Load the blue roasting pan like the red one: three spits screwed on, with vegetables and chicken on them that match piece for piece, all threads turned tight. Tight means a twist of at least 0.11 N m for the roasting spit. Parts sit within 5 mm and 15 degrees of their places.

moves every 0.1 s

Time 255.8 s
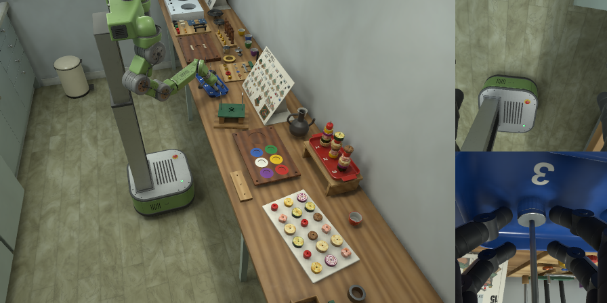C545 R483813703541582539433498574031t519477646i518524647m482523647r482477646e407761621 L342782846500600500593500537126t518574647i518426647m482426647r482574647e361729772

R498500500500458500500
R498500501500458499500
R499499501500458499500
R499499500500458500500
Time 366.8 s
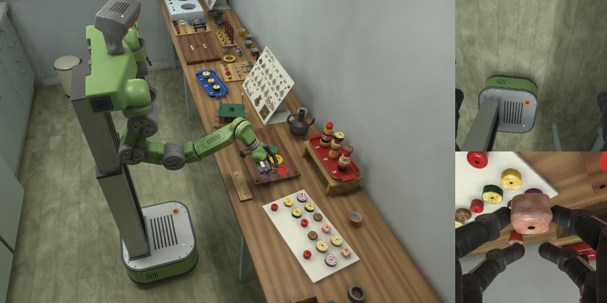C545 R545773495556581487523500597029t518478646i518523647m482514644r482486644e440754494 L358782720500600500593500536126t518574647i518426647m482426647r482574647e376727646

R480463552501489501500
R480465551500490501500
R481467547500491500500
R486474536501493500500
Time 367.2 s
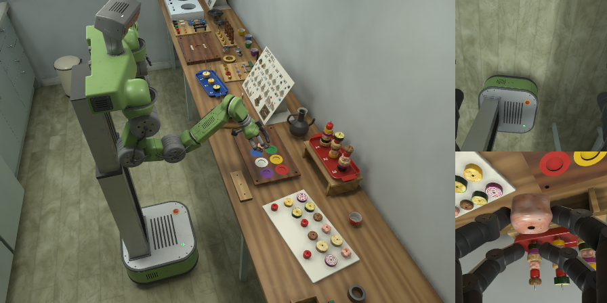C545 R537758518557582495509500600029t518478646i518523647m482514644r482486644e439748499 L358782720500600500593500536126t518574647i518426647m482426647r482574647e376727646

R490482524501495501500
R495491512
R498497503501499500500
hold
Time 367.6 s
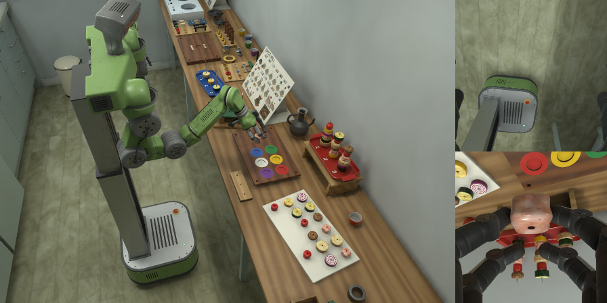C545 R534754525557582498504500600029t518478646i518523647m482514644r482486644e440745500 L358782720500600500593500536126t518574647i518426647m482426647r482574647e376727646

hold
hold
B500503500
B500508500
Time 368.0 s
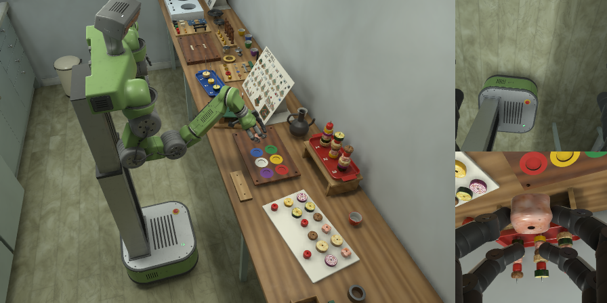C545 R534754525557582498504499600029t518478646i518523647m482514644r482486644e440745501 L357781720500600500593500536126t518574647i518426647m482426647r482574647e376727646

B500515500
B500521500
B500526500
B500531500
